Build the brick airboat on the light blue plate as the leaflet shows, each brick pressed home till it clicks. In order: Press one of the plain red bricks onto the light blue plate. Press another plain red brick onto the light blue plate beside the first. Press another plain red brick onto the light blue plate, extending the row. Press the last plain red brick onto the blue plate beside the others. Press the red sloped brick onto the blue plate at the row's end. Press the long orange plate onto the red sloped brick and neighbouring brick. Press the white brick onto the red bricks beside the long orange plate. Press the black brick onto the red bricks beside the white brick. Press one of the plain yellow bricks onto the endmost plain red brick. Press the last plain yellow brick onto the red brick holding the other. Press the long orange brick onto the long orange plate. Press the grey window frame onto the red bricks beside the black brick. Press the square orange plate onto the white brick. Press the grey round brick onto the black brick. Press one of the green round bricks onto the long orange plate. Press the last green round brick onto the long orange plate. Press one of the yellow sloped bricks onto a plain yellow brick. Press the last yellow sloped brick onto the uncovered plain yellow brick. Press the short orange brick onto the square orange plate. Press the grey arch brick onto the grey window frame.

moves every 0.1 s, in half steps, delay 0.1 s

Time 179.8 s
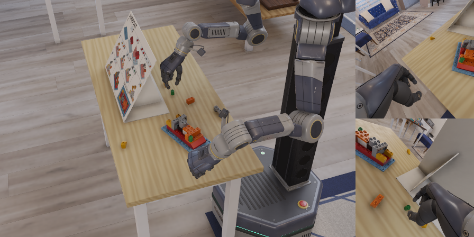C541 R489762611500600499419500441015t515525624i515568625m506543574r490540566l479539560e581727652 L516748478513596526599487499011t515472624i515435625m506457574r490460566l478460559e599725494

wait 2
R505518496
R504534493
R505538496
R505532496
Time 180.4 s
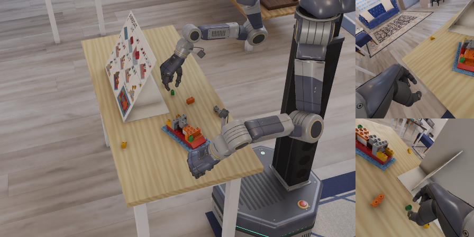C541 R489767611500600499419500441015t515525624i515568625m506544574r490540566l479539560e581726653 L516748478513596526599487499011t515472624i515435625m506457574r490460566l478460559e599725494

R505520496
hold
hold
hold
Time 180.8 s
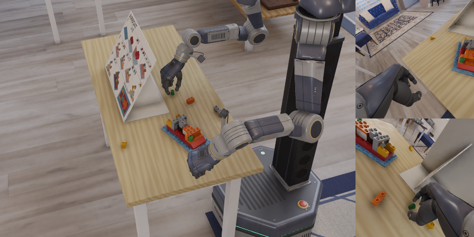C541 R489770611500600499419500441015t515525624i515568625m506544574r490540566l479539560e582726653 L516748478513596526599487499011t515472624i515435625m506457574r490460566l478460559e599725494

Rt500505500i499496500
hold
Rt500505500i500496500
Rt500504500i500495500
Rt500504500
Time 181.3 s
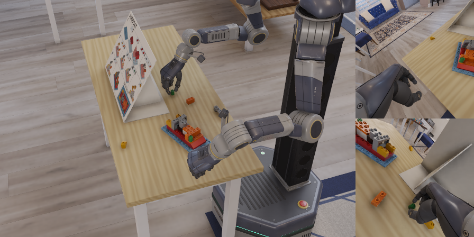C541 R489770611500600499419500441007t515531624i515563625m506543574r490540566l479539560e582726653 L516748478513596526599487499011t515472624i515435625m506457574r490460566l478460559e599725494

Rt500504500i500495500
Rt500504500i501495500
Rt501503499i501496499
Rt501510496i502490496m500500497r500500498l500500498
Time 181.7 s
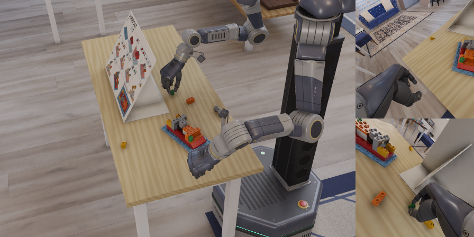C541 R489770611500600499419500441004t515533625i516560626m506543574r490540566l479539560e582726653 L516748478513596526599487499011t515472624i515435625m506457574r490460566l478460559e599725494

Rt502517493i503484493r500500497l501500497
R505492496t502518494i503484494m500500497
R505470496i502484494m500500497r500500497l501501497
R505444496503498499500m500500497r500500497
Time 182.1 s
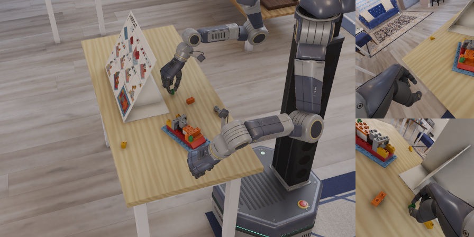C541 R489767611500600499419500441002t515535624i517559625m506544571r490540563l479539556e581726653 L516748478513596526599487499011t515472624i515435625m506457574r490460566l478460559e599725494

R506422494m500500497l500500498
R513422475500496500500i503483494m500500497r500500497l500500498e479514472
R526442444500496500500e481510480
R534468418501496498500m500500497r500501497l500501498e483508486
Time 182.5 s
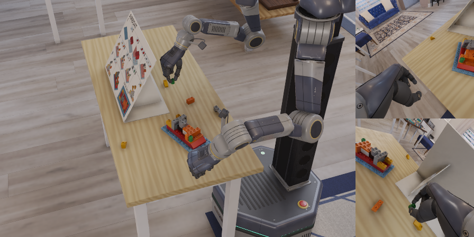C541 R491751605500600499421499439002t515535624i516559625m507544567r491540559l479540554e577729648 L516748478513596526599487499011t515472624i515435625m506457574r490460566l478460559e599725494

R539490405501494498500
R539500400500492500500m500500497r499501498l500501498
R539502400500494500500
R541504400500494500500
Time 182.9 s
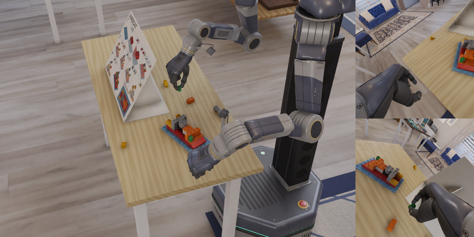C541 R499749585500600500424500435002t515535624i516559625m507544564r490541557l478541551e572731644 L516748478513596526599487499011t515472624i515435625m506457574r490460566l478460559e599725494

R541504400500494500500m500501499r500502499l500501499
R539504400501494498500
R539502400501494498500
R539502400500494500500
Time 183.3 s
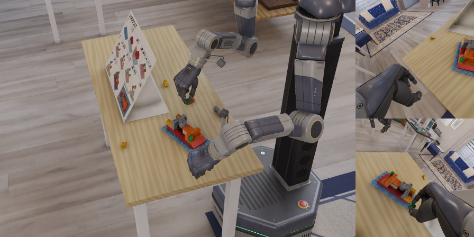C541 R507749563500600500427500432002t515535624i516559625m507545563r490543556l478542551e568733633 L516748478513596526599487499011t515472624i515435625m506457574r490460566l478460559e599725494

R540502401500494500500
R538504407500494500500
R535508412
R527518430500498500500
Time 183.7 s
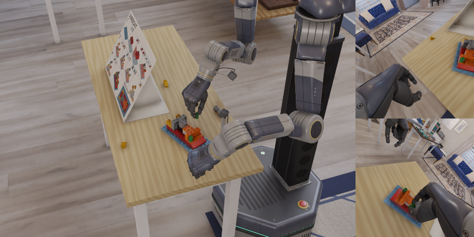C541 R515750543500600501429500429002t515535624i516559625m507545563r490543556l478542550e566733620 L516748478513596526599487499011t515472624i515435625m506457574r490460566l478460559e599725494

R518532459500498500500
R510532482
R503518495
hold
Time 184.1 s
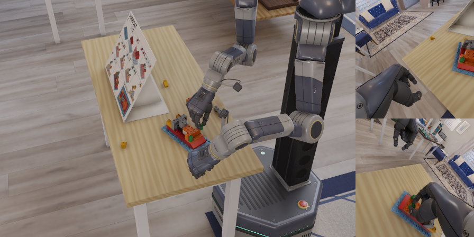C541 R517755538500600501430500429002t515535624i516559625m507545563r490543556l478542550e566733618 L516748478513596526599487499011t515472624i515435625m506457574r490460566l478460559e599725494

hold
hold
hold
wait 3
R502516496498500504500
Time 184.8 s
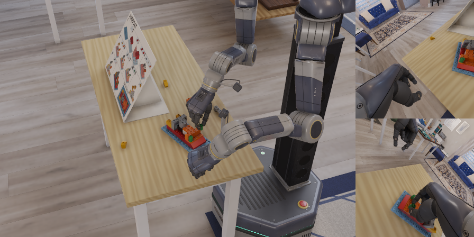C541 R517755538500600500430500429002t515535624i516559625m507545563r490543556l478542550e566733618 L516748478513596526599487499011t515472624i515435625m506457574r490460566l478460559e599725494

R504526497496500507500
R504530497
R503526499
R501520498
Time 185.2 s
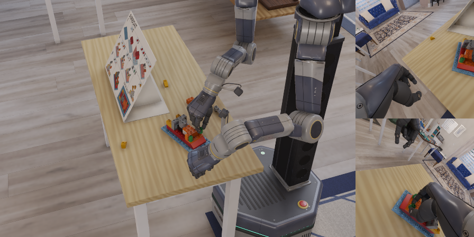C541 R517760538497600499430497429002t515535624i516559625m507545563r490543556l478542550e566733622 L516748478513596526599487499011t515472624i515435625m506457574r490460566l478460559e599725494

R501514498
R500508500
hold
R500506500
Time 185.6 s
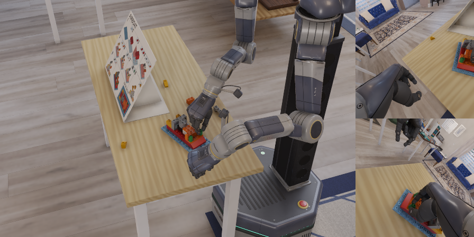C541 R517761538497600499430497429002t515535624i516559625m507545563r490543556l478542550e566733623 L516748478513596526599487499011t515472624i515435625m506457574r490460566l478460559e599725494

R502508496
R504510497
R504512497
R501516498
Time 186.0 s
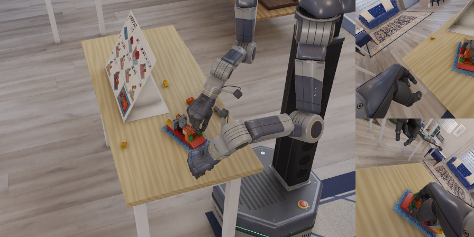C541 R517762538497600498430497429002t515535624i516559625m507545563r490543556l478542550e566733623 L516748478513596526599487499011t515472624i515435625m506457574r490460566l478460559e599725494

R501516498
hold
R503514499
hold
hold
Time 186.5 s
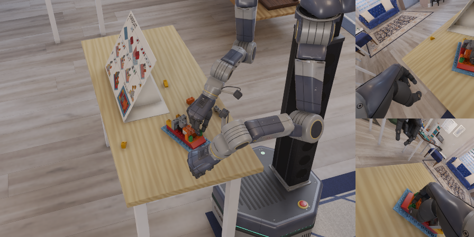C541 R517762538497600498430496429002t515535624i516559625m507545563r490543556l478542550e566733623 L516748478513596526599487499011t515472624i515435625m506457574r490460566l478460559e599725494

R503512499t502509497i501492497
R503508499t501500500i500499500
R503506499t500498500i500501500
R503504499t500497500i500502500
R503502499t500497500i500503500
R502496496t500494500i500507500m500500502r500499502l500499501
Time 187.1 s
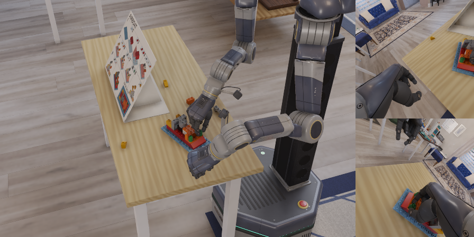C541 R517763538497600499430497429006t515532624i516562625m507545563r490543556l478542550e566733623 L516748478513596526599487499011t515472624i515435625m506457574r490460566l478460559e599725494

R502476496i499506500m500500504r500497503l501498505
R495456497500502500500t499496500m500500506r500498506l500498504
R466452495500510500500m500500506r500499504l501498505
R434460491500518500500m499501504l500499504e503496456
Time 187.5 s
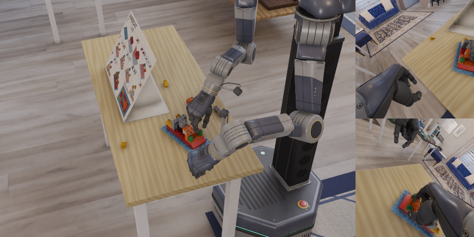C541 R515756538497600498429497430015t515526624i515568625m507545568r490540560l478540555e566733618 L516747478513596526599487499011t515472624i515435625m506457574r490460566l478460559e599725494

R412480490501524498500t500499500m500500502r500500502l501500504
R403496490501530498500m500500502r500500502l500500502
R399502493500534500500m500500502r500500502l500500502
R400502491500536500500r500500502l500500501
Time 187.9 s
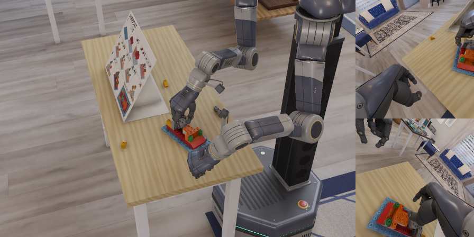C541 R495751536498600499416498445016t515525624i515568625m507545571r490540563l478539559e564730602 L516748478513596526599487499011t515472624i515435625m506457574r490460566l478460559e599725494

R400502491500538500500m500500502r500500502
R398504490500540500500r500500502
R397504492500540500500m500499501
R397502492500538500500m500499501
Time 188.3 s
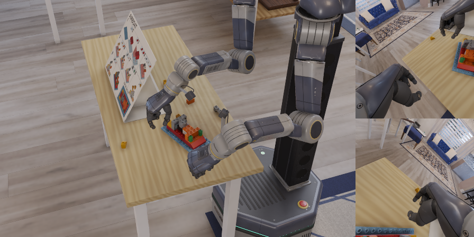C541 R473751535499600500404499471016t515525624i515568625m507545573r490540566l478539560e555722587 L516748478513596526599487499011t515472624i515435625m506457574r490460566l478460559e599725494

R398502490500536500500
R403506490500534500500
R418524492500530500500
R439544491499524502500
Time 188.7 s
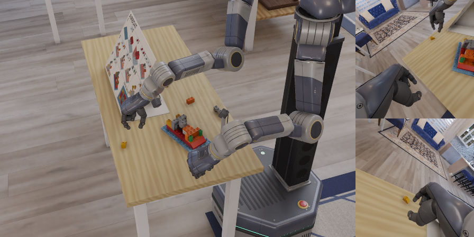C541 R451752534501600500400501496016t515525624i515568625m507544574r490540566l478539560e540710577 L516748478513596526599487499011t515472624i515435625m506457574r490460566l478460559e599725494

R467552493499516502500
R489550494499510502500
R500532496499506502500
hold
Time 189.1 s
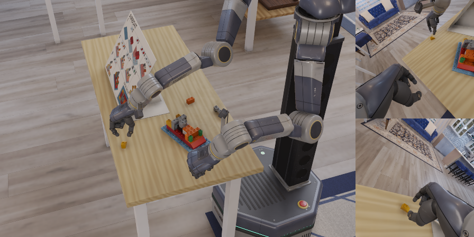C541 R445762533500600500400500507016t515525624i515568625m507544574r490540566l478539560e534707577 L516748478513596526599487499011t515472624i515435625m506457574r490460566l478460559e599725494

hold
hold
R501520494
R499536493
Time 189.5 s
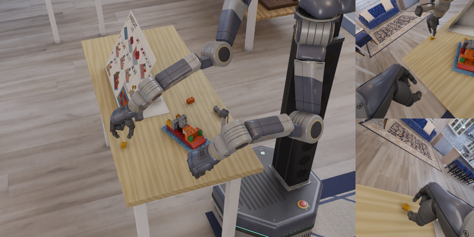C541 R445763533500600500400500508016t515525624i515568625m507544574r490540566l478539560e535707577 L516748478513596526599487499011t515472624i515435625m506457574r490460566l478460559e599725494

R498538495
R498532495
R500522496
hold
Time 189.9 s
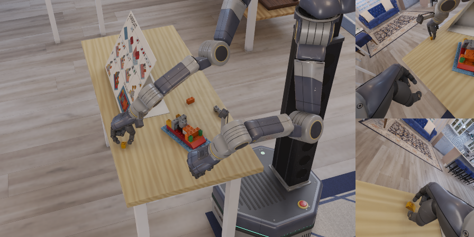C541 R445770533500600500400500508016t515525624i515568625m507544574r490540566l478539560e532706578 L516748478513596526599487499011t515472624i515435625m506457574r490460566l478460559e599725494

hold
hold
Rt500504500i500495500
R501504494
Rt500504500i500495500
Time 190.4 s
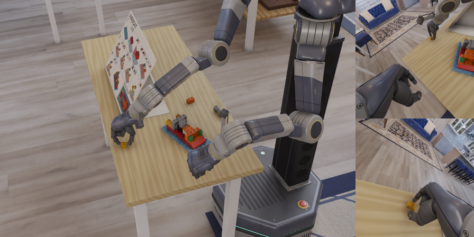C541 R445770533500600500400500508011t515528624i515565626m507544574r490540566l478539560e532706578 L516748478513596526599487499011t515472624i515435625m506457574r490460566l478460559e599725494

R499502493t500503500i500495500
Rt500503500i500495500
Rt500503500i501494500
Rt500503500
